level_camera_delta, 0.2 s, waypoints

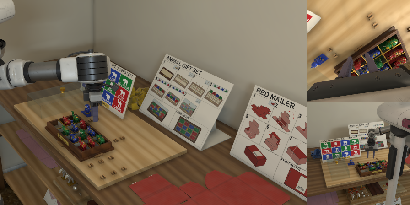R -200 811 1486, 0 100 0, 27 0 -96, 39. Base. Camera 913, 2 44 90, 100 -5 0

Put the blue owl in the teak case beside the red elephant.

R490500530501459500500 B500500500
